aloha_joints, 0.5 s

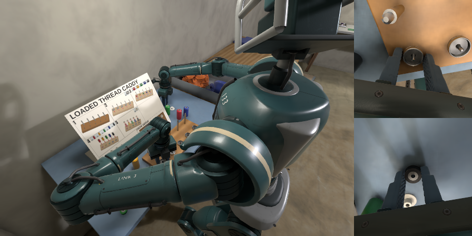R joints 73 30 -84 63 79 -80 15, 577 -220 18, 1 2 -100, 31 -95 -2, 25. L joints 72 43 -96 131 68 -85 62, 302 131 37, 0 1 -100, -45 -89 -1, 34. Torso joints 400. Base. Camera 13 424 656, 44 -60 -67, -81 -59 0
[1.264, 0.755, -1.681, 2.278, 1.188, -1.484, 1.085, 0.31, 1.280, 0.531, -1.474, 1.102, 1.383, -1.392, 0.254, 0.23, 0.400, 0.000, 0.000, 0.000]

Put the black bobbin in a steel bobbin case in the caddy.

[1.306, 0.785, -1.638, 2.318, 1.257, -1.519, 1.084, 0.35, 1.313, 0.581, -1.456, 1.203, 1.392, -1.447, 0.300, 0.15, 0.400, 0.000, 0.000, 0.000]
